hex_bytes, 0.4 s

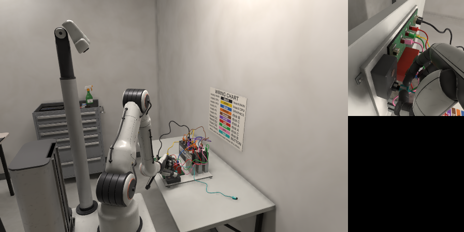R 16 745 1215, 82 48 30, -34 1 94, 1, tips 27 50 154, 29 80 156, 9 64 89, -15 61 79, -31 60 72. Base. Camera 814, 0 29 96, 100 1 0

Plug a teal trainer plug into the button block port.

8397FA8107E27C082AFF1800800800800800800800800800800800800800800800800800800
